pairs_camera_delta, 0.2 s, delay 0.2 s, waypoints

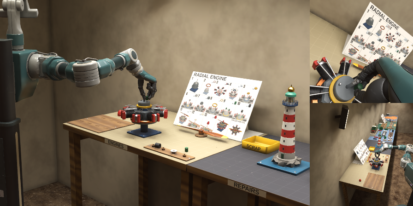R -38 -31 2174, 1 97 24, 87 -13 47, 5, tips 15 35 124, 23 56 125, 6 55 125, -10 43 56, -22 42 51. Base. Camera 1433, 0 -98 -22

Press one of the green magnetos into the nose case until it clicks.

position x=+0 y=+7 z=+1 rotation rx=+0.3 ry=+0.1 rz=-0.4 grip=-5 thumb thumb_x=+2 thumb_y=+11 thumb_z=-3 index index_x=-1 index_y=-6 index_z=-2 middle middle_x=+0 middle_y=-4 middle_z=-2 ring ring_x=+0 ring_y=+0 ring_z=+0 little little_x=+1 little_y=-1 little_z=+1 | base forward=+0 left=-1 turn_left=+0.0
